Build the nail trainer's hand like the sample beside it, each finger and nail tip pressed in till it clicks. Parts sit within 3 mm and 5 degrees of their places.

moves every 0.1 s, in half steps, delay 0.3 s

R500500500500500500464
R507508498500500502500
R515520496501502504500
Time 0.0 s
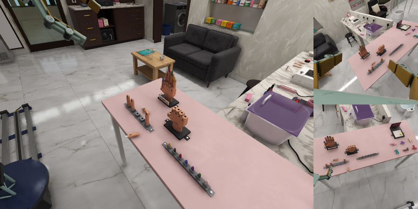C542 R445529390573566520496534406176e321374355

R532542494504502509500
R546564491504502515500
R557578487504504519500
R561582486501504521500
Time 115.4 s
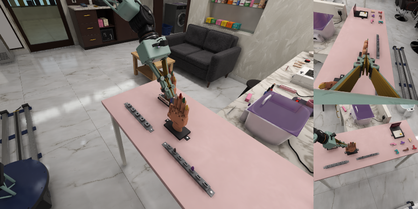C542 R520595379540576449422500438001e398459389

hold
hold
R500502500
R501504502
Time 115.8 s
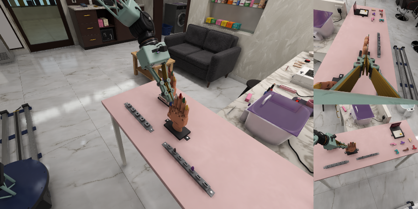C542 R520600379541576450422500437001e399462389

R503506503
R502508500
R500510500
R500512500
R500512500
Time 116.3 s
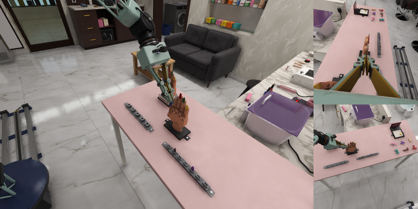C542 R520600379540577450422500437001e399463390

R500514500
R500516500
R500518500
R500518500
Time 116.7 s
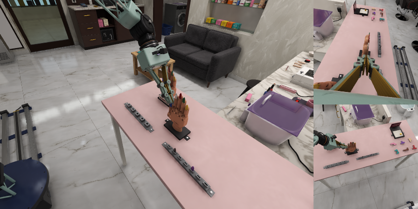C542 R520602379540576450422500437001e399464390

R500524500
R500526500503500503500
R500502500501500502500
hold
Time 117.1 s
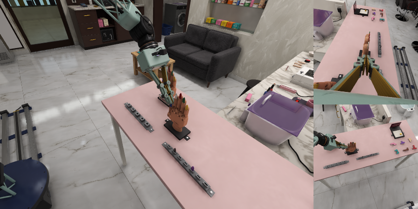C542 R520603379541576449422500437001e400465390

hold
hold
hold
hold
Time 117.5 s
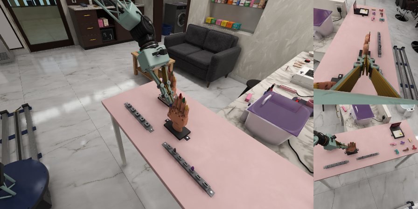C542 R520603379540576449422499437001e400465390

R500502500502500500510
R500502500502500500509
hold
hold
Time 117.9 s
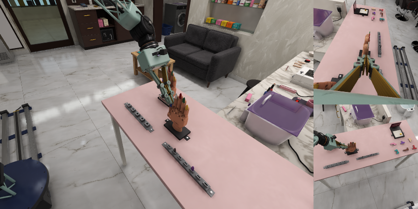C542 R520603379540576449422500437001e400465390

hold
hold
R498492501500498500500
R495478505
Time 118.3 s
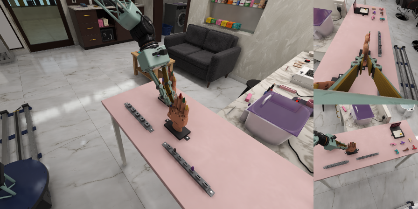C542 R520603380540576450422500437015e400465390

R481458504500492500540
R462442497498482500540
R448436487499474498540
R445440480499470498540
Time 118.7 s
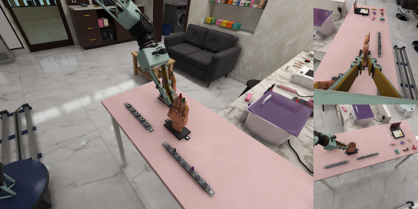C542 R520601380541576450423500437015e399462390

R444450476497470497540
R443452474497470497531
R443454474496472499500
R443454472498474500500
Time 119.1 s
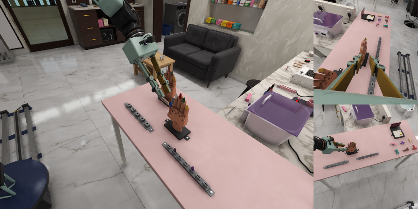C542 R510588378552574458436501423039e389441385

R450460477498480501500
R463468483498488501500
R480480489498494501500
R490490491500498502500
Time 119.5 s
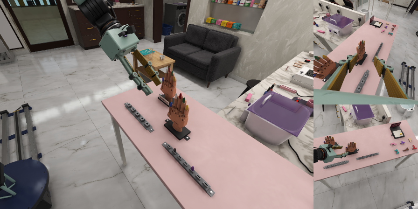C542 R497578373564571469455501410070e378422377

R495494495
hold
R500500500
hold
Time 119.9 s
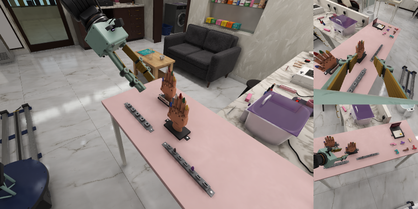C542 R492573371566570473462500407070e373415373

hold
hold
hold
hold
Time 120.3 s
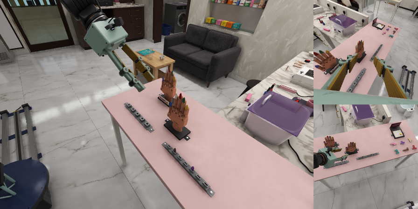C542 R491572370565571473462500408070e373414373

hold
hold
hold
hold
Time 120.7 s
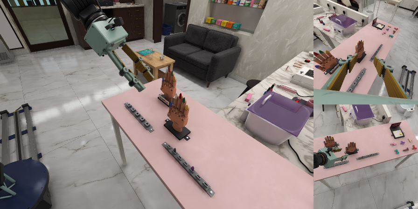C542 R491572370565571473462500408070e373414373

hold
hold
hold
hold
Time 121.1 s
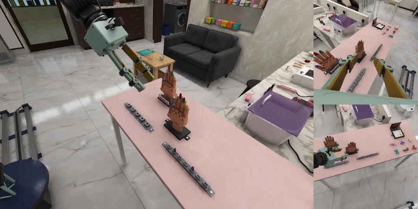C542 R491572370565571473462500408070e373414373

done
